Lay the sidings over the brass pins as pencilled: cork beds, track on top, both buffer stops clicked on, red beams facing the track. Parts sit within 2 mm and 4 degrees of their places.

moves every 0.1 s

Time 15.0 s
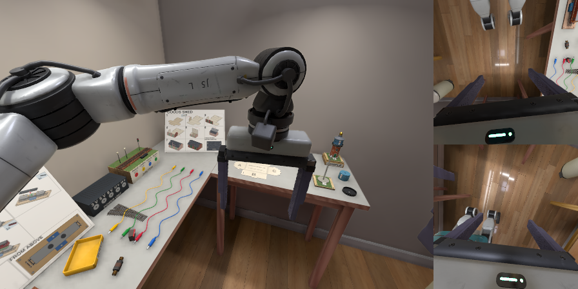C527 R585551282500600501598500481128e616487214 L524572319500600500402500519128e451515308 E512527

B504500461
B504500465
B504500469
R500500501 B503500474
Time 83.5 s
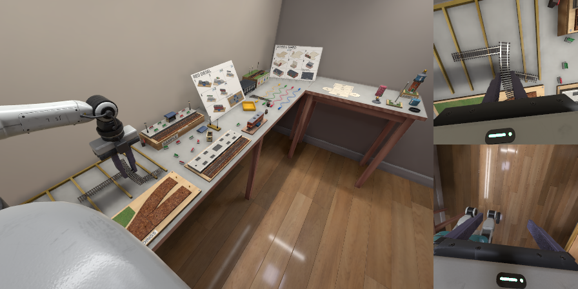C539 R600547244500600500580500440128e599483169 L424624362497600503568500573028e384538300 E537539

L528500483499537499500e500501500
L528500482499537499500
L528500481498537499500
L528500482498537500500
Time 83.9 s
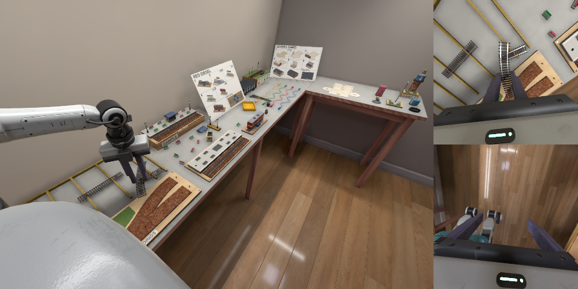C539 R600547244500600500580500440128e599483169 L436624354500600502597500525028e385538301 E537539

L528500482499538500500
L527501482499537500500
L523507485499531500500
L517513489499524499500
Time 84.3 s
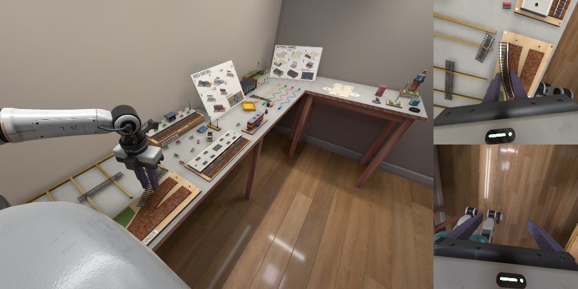C539 R600547244500600500580500440128e599483169 L447625347500600501596501471028e388538305 E537539

L510517493499514499500
L504516498
L500510500
hold
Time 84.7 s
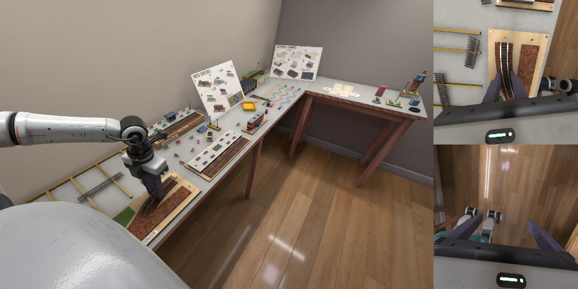C539 R600547244500600500580500440128e599483169 L450631345501600500591499460028e389539307 E537539

hold
hold
hold
L500502500500500501500
L500504500
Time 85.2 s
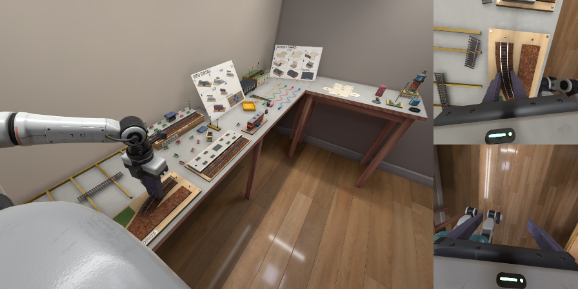C539 R600547244500600500580500440128e599483169 L450631345500600500592500460028e389539308 E537539

L500505500
L500504500
L500504500
L500504500
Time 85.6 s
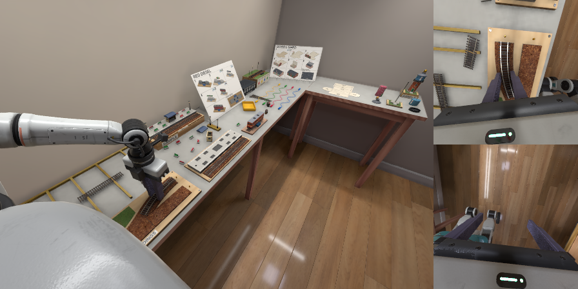C539 R600547244500600500580500440128e599483169 L450633345500600500592500460028e390539308 E537539

hold
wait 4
L500501500500500500510
L500501500500500500509
hold
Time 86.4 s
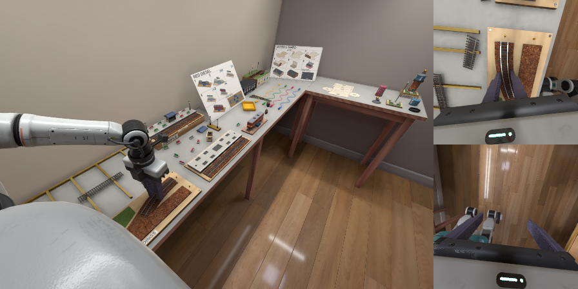C539 R600547244500600500580500440128e599483169 L450634345500600500592500460028e390539309 E537539

hold
hold
hold
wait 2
L501493500
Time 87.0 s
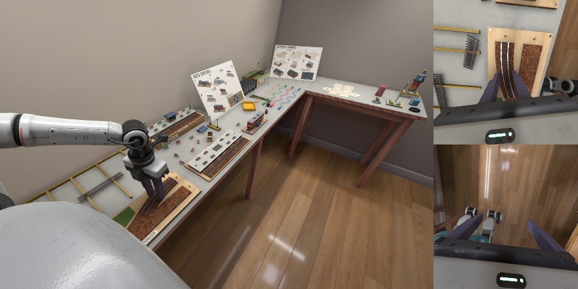C539 R600547244500600500580500440128e599483169 L450634345500600500592500460037e390539308 E537539

L501484500
L501470501501499500500
L502461504500497501500
L508465513500489501500
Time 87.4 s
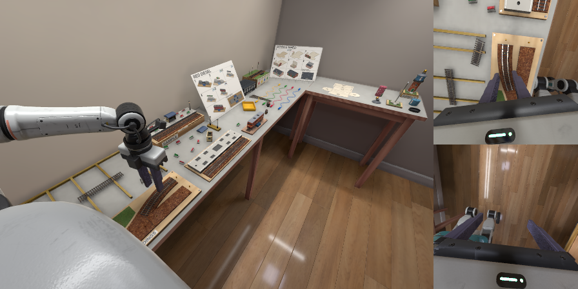C539 R600547244500600500580500440128e599483169 L451620346499600501593501464037e388538306 E537539

L515476522500481500500
L521488531500474500500
L524496536500469500500
L525500538500468500500e530501531
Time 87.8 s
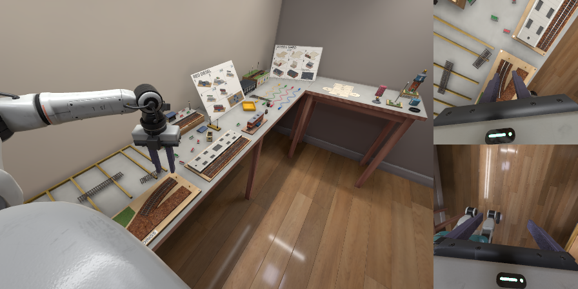C539 R600547244500600500580500440128e599483169 L460615360499600500600501504037e397540317 E537539

L525500538500468500500e531499528
L525500538501467500500e532499526
L525501537501468500500e533500523
L523500536501470500500
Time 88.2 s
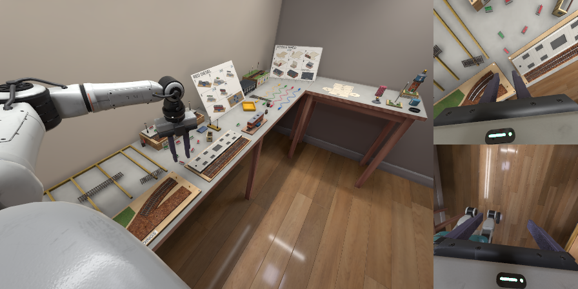C539 R600547244500600500580500440128e599483169 L471616377499600499586501551037e412540328 E537539

L521500533501472500500
L516500524501479500500
L511500516501486500500
L505500508
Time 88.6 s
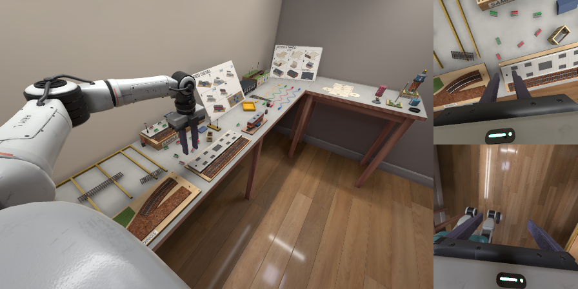C539 R600547244500600500580500440128e599483169 L477616386499600499568501573037e423540334 E537539

hold
L499500500501500500500
hold
hold
hold
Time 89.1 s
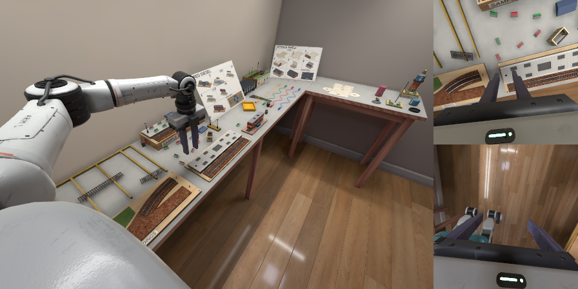C539 R600547244500600500580500440128e599483169 L477616386499600500568500573037e423540334 E537539

B502500500
B508500500
B514500500
B520500500
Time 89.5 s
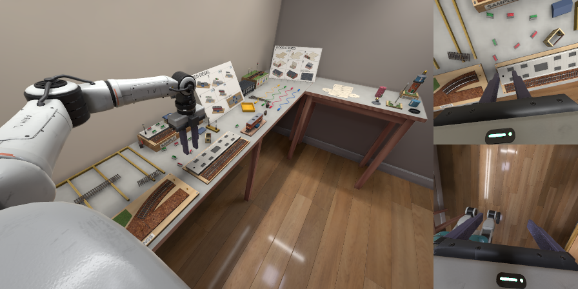C539 R600547244500600500580500440128e598483168 L477616386499600500568500573037e423540334 E537539

B526500500
B531500500
B536500499
B541500499
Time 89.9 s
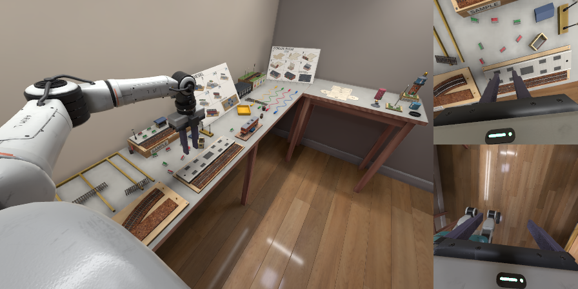C539 R600547244500600500580500440128e598483167 L477615386499600500568500573037e422540333 E537539

B546500500
B551500500
B555500500
B558500499
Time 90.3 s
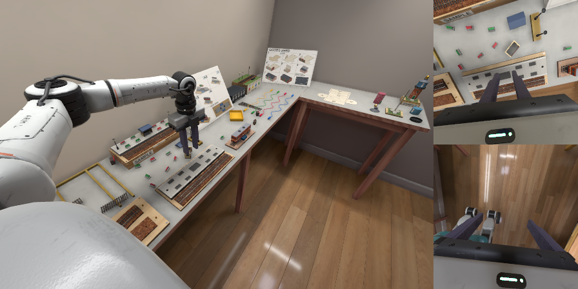C539 R600547244500600500580500440128e597483167 L477616386499600500568500573037e421540332 E537539

B561500499
B564500499
B567500500
B569500500
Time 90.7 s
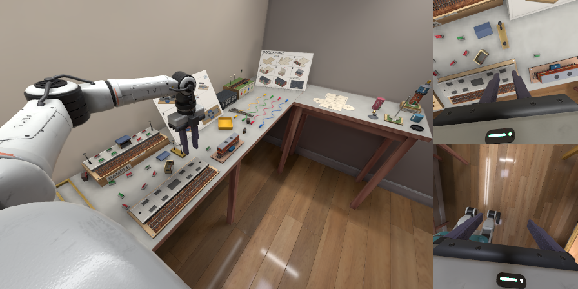C539 R600547244500600500580500440128e597483166 L477616386499600500568500573037e421540331 E537539

B571500500
B572500499
B573500499
B573500499
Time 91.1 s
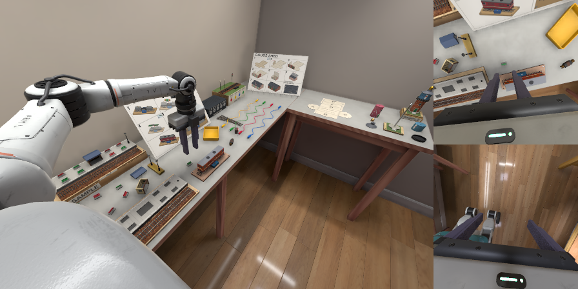C539 R600547244500600500580500440128e597483166 L477616386499600500568500573037e421540331 E537539

B573500500
B572500500
B571500499
B569500499
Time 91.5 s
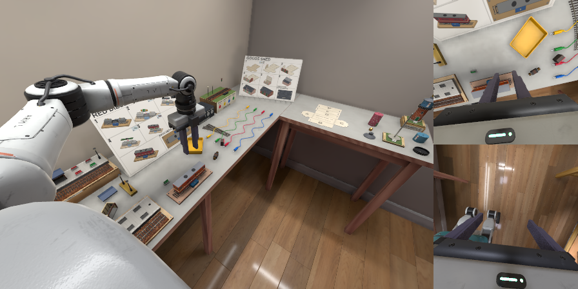C539 R600547244500600500580500440128e597483166 L477616386499600500568500573037e421540331 E537539

B568500500
B565500500
B562500499
B559500499
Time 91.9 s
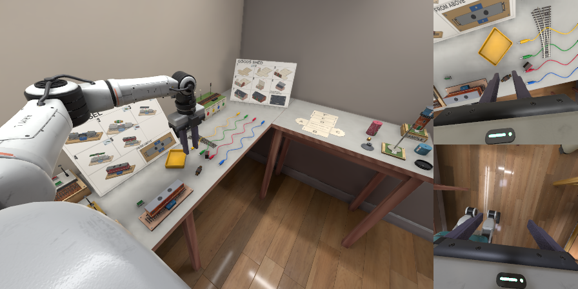C539 R600547244500600500580500440128e597483167 L477616386499600500568500573037e421540332 E537539

B556500500
B551500500
B547500499
B542500499
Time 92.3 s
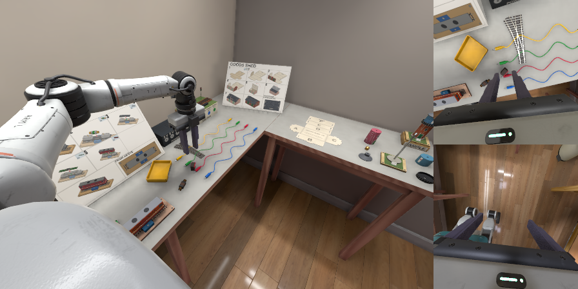C539 R600547244500600500580500440128e598483167 L477616386499600500568500573037e422540332 E537539

B537500500
B532500500
B527500500
B521500500
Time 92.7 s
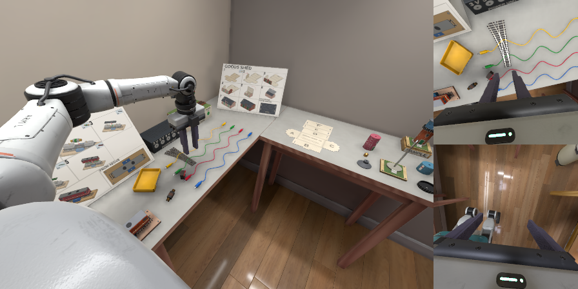C539 R600547244500600500580500440128e598483168 L477616386499600500568500573037e423540333 E537539

B516500500
B510500500
hold
hold
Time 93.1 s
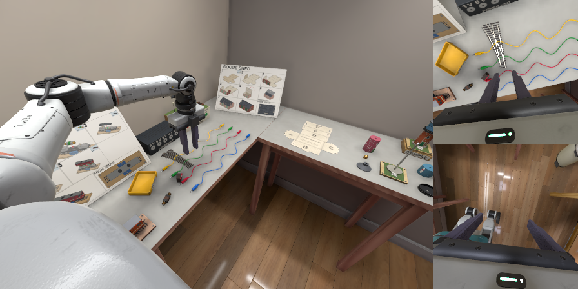C539 R600547244500600500580500440128e599483169 L477616386499600500568500573037e423540334 E537539

hold
hold
hold
L494504503500500500509
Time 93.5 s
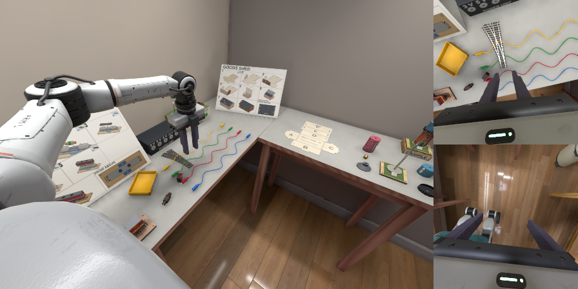C539 R600547244500600500580500440128e599483169 L477616386499600500568500573037e423540334 E537539

L487510507500499500500
L478518513500498500500
L472524516
L474529515500499499500
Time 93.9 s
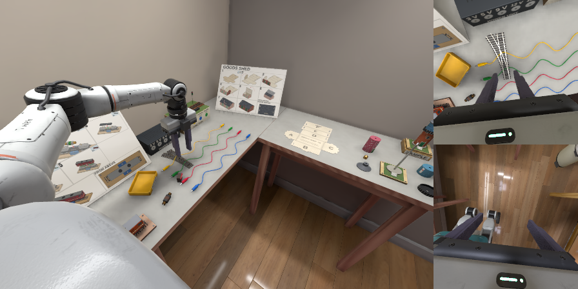C539 R600547244500600500580500440128e599483169 L467624392499600500567501574046e422543334 E537539

L482531511
L491527506500499500500
L497519501
L500509500
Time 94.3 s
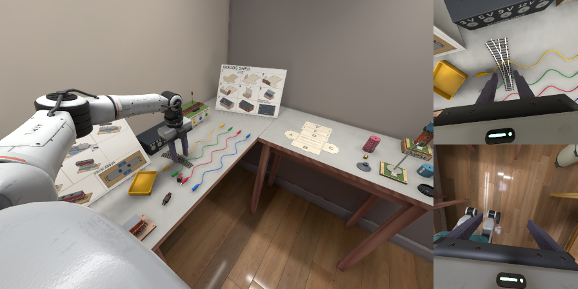C539 R600547244500600500580500440128e599483169 L463635394500600499566501575046e423547334 E537539

L500502500
L500500500
hold
hold
L500505501
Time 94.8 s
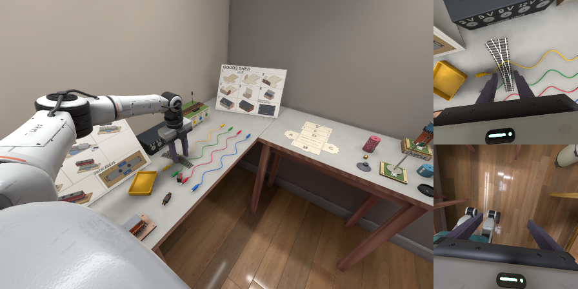C539 R600547244500600500580500440128e599483169 L463635394500600500566500575046e423547334 E537539

L500510501
L501510500
L501507500
hold
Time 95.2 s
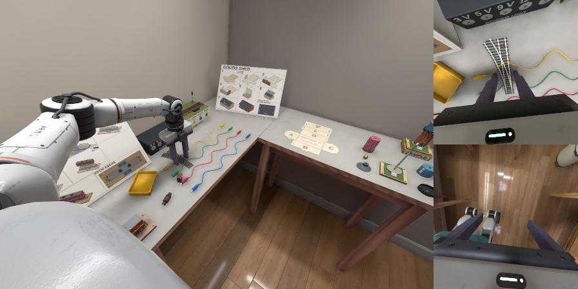C539 R600547244500600500580500440128e599483169 L463638394500600500566500575046e424549334 E537539

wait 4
L500502500500500500486
L500501500
hold
hold
hold
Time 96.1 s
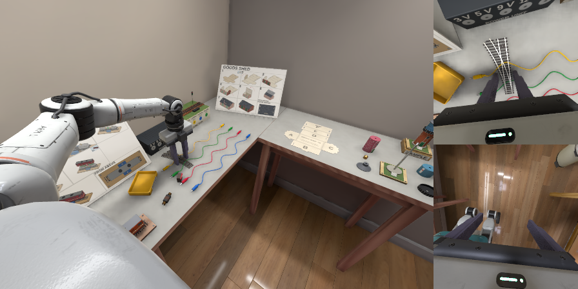C539 R600547244500600500580500440128e599483169 L463638394500600500566500575036e424548334 E537539

hold
hold
L500501500500500500495
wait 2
L500494500
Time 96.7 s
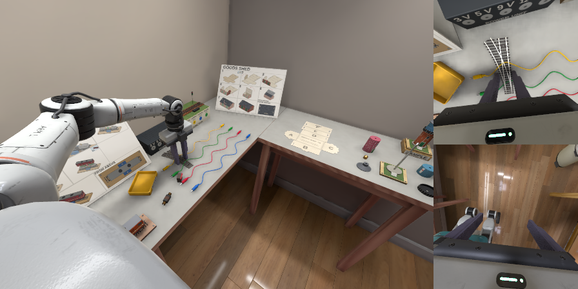C539 R600547244500600500580500440128e599483169 L463638394500600500566500575035e424548334 E537539

L500485500
L500471500
L500461499500501500500
L500458494499505500500
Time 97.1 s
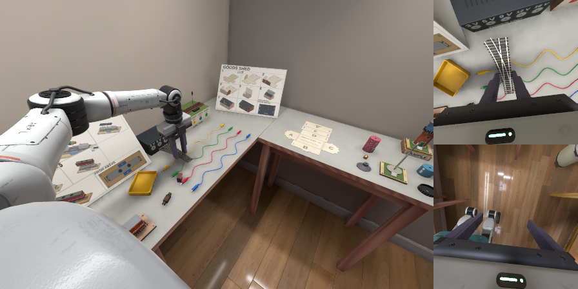C539 R600547244500600500580500440128e599483169 L463627394500600500566499575035e421545333 E537539

L499462486499510501500
L499475475500517501500
L499489465500524500500
L498497459499528500500
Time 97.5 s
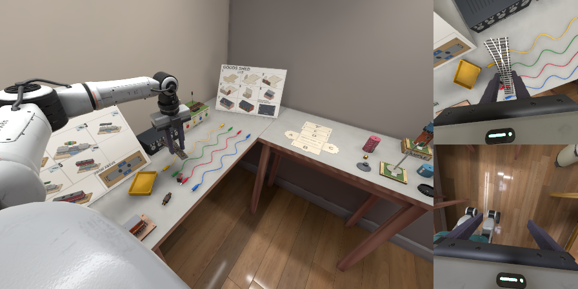C539 R600547244500600500580500440128e599483169 L463615384499600501583500556035e412541329 E537539

L498500457498530500500
L498501457498530500500
L498500457499530500500
L498500456499530500500
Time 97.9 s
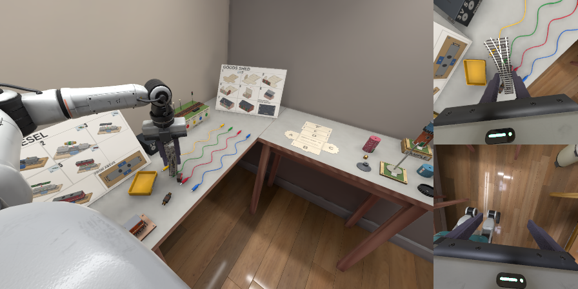C539 R600547244500600500580500440128e599483169 L462615365499600501599501514035e402540321 E537539

L498501457499530500500
L498501457499530500500
L498500457498529500500
L499500460498527500500
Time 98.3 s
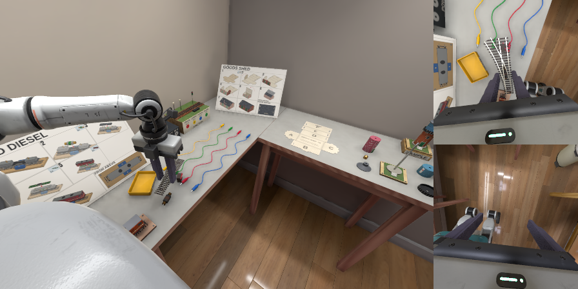C539 R600547244500600500580500440128e599483169 L461615346499600501595501469035e394539314 E537539

L499500465499524500500
L499500474499519500500
L499500483499512500500
L500501491499506500500
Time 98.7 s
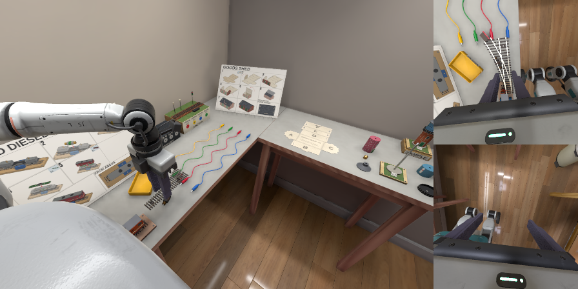C539 R600547244500600500580500440128e599483169 L461615334499600500582501443035e391539310 E537539

hold
L500500500
hold
hold
B497500500
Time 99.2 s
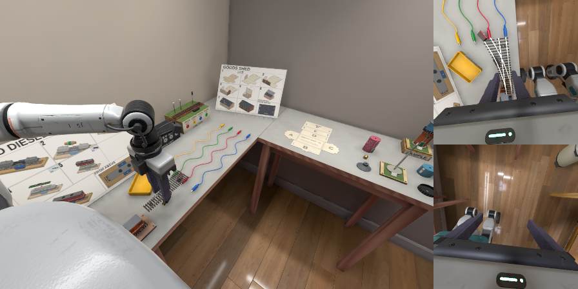C539 R600547244500600500580500440128e599483169 L461615334499600499581500442035e391538310 E537539

B493500500
B488500500
B482500500
B477500500
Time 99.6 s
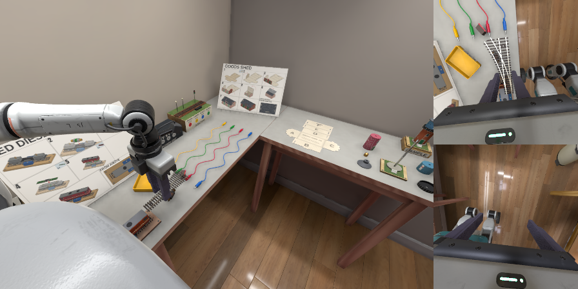C539 R600547244500600500580500440128e600483170 L461615334499600499581500442035e392538311 E537539

B473500500
B469500500
B464500500
B459500500
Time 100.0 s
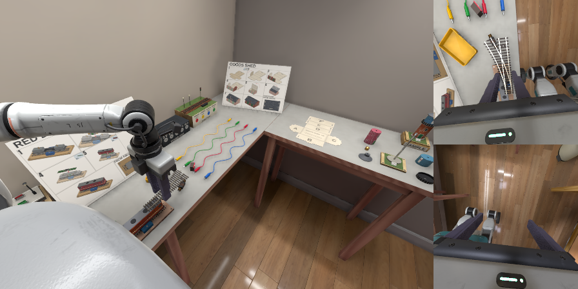C539 R600547244500600500580500440128e600483171 L461615334499600499581500442035e392538312 E537539

B455500500
B452500500
B448500500
B444500499
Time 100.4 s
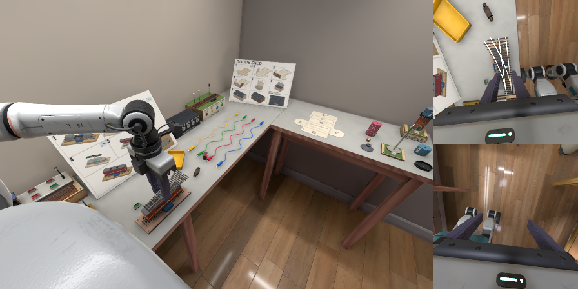C539 R600547244500600500580500440128e601483171 L461615334499600499581500442035e393538312 E537539

B441500499
B438500500
B436500500
B433500500
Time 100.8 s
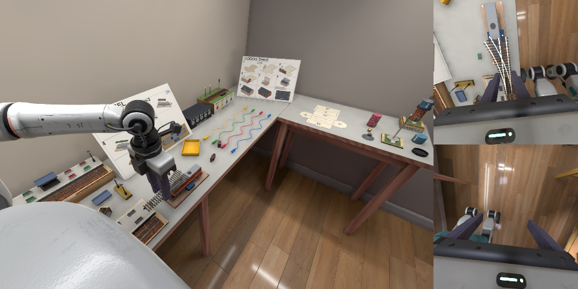C539 R600547244500600500580500440128e601483172 L461615334499600499581500442035e393538313 E537539

B431500500
B429500500
B428500500
B427500500
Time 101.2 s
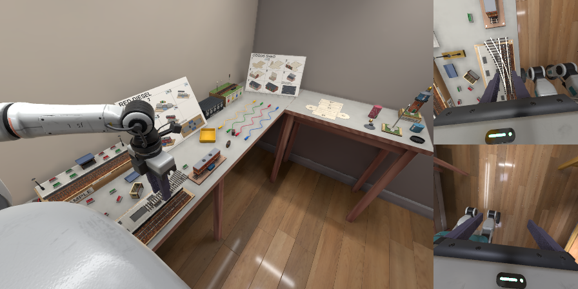C539 R600547244500600500580500440128e601483172 L461615334499600499581500442035e393538313 E537539

B427500500
B426500499
B426500499
B426500500
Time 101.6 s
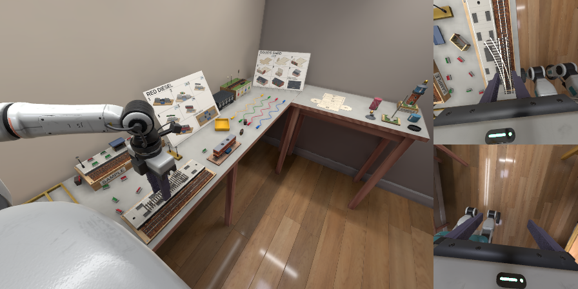C539 R600547244500600500580500440128e601483172 L461615334499600499581500442035e393539313 E537539

B427500500
B429500500
B430500500
B431500500
